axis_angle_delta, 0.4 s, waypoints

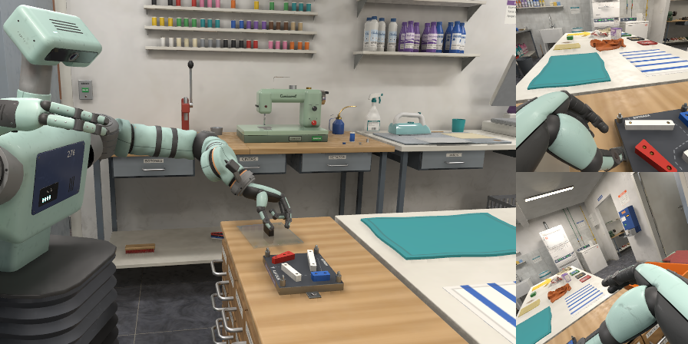R 350 -308 331, 54 78 -30, 84 -54 10, 81, tips 13 -10 103, 18 89 104, 3 90 105. L 597 62 73, 34 -57 -75, -87 -50 -1, 14, tips 13 -21 104, 13 -58 105, 6 -37 62. Base. Camera 687 -917 411, -14 97 -22, 99 14 2

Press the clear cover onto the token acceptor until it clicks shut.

right position: 0.0 0.0 0.0; rotation: -0.70 0.11 -0.71 0.1
left position: -3.5 11.9 -1.2; rotation: 0.16 0.20 -0.97 4.0; gripper: 1.5; thumb: 0.0 0.0 0.0; index: 0.0 0.0 0.0; middle: 0.0 0.0 0.0
base: 0.0 0.0 0.0
